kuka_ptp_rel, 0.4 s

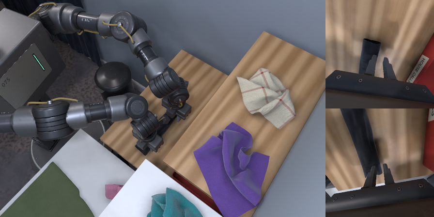R joints 107 -18 -132 46 -65 43 -101, 627 19 843, 0 0 -100, 98 -19 0, 20. L joints 106 6 -126 54 -71 33 38, 666 181 843, 0 0 -100, 98 -19 0, 20. Torso joints 589. Base. Camera 858 -269 1842, -23 41 -88, 90 44 -3

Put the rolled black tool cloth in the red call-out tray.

R: PTP_REL {A1 1.42, A2 2.18, A3 3.74, A4 5.24, A5 -1.02, A6 -3.28, A7 1.88}
R: GRIP(46.3)
L: PTP_REL {A1 1.22, A2 2.61, A3 2.20, A4 5.18, A5 -0.69, A6 -2.36, A7 1.94}
L: GRIP(48.2)
